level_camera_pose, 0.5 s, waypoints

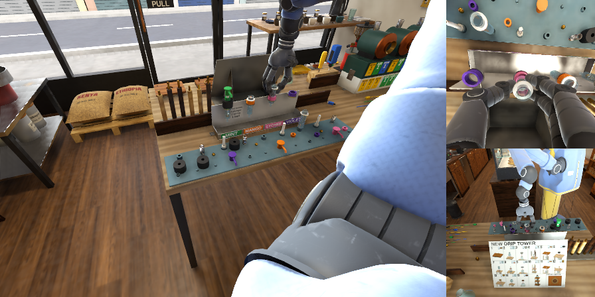R 230 399 851, -7 100 1, -94 -6 -34, 14, tips 0 -19 176, 15 17 178, -15 18 178. Base. Camera 1374, 0 66 75, 100 0 0
R557600463493600501406494466014t500500500i500500500m500500500 B500500500

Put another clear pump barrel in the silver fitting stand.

R557601463494600500406494466000t500507498i500493497m500494498
